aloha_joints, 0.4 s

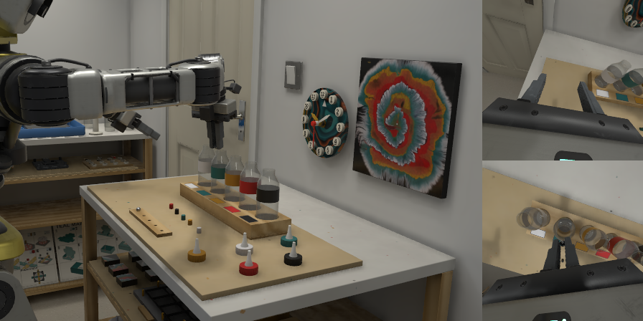R joints 93 8 -87 60 -94 85 -148, 575 -15 182, 17 7 -98, 35 -94 -1, 10. L joints 90 69 -102 120 34 -45 67, 534 250 173, 81 -15 -57, -18 -98 0, 62. Torso joints 435. Base. Camera -306 -1143 448, 64 74 -21, 76 -65 3
[1.578, 1.199, -1.778, 2.099, 0.600, -0.787, 1.166, 0.56, 1.621, 0.140, -1.518, 1.047, -1.648, 1.484, -2.587, 0.09, 0.435, 0.000, 0.000, 0.000]

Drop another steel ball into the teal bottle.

[1.578, 1.199, -1.778, 2.099, 0.600, -0.787, 1.166, 0.56, 1.616, 0.107, -1.520, 0.956, -1.658, 1.458, -2.651, 0.07, 0.435, 0.000, 0.000, 0.000]
